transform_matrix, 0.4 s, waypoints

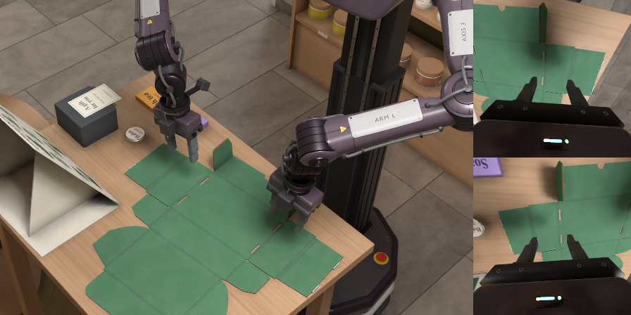R 458 -153 103, -1 14 -99, 0 99 14, 60. L 456 153 103, 0 -13 -99, -1 99 -13, 60. Base. Camera 1365 726 1385, -55 -43 -72, -64 76 3
right matrix: -1.000 0.000 -0.006 0.458 -0.001 0.991 0.137 -0.153 0.006 0.137 -0.991 0.103; gripper: 0.060
left matrix: -1.000 -0.011 0.000 0.456 -0.011 0.991 -0.132 0.153 0.001 -0.132 -0.991 0.103; gripper: 0.060
base: 0.000 0.000 0.000

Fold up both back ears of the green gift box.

right matrix: -1.000 -0.003 0.000 0.563 -0.003 0.997 0.079 -0.162 0.000 0.079 -0.997 0.088
left matrix: -1.000 -0.011 0.002 0.561 -0.011 0.997 -0.073 0.164 -0.001 -0.073 -0.997 0.088
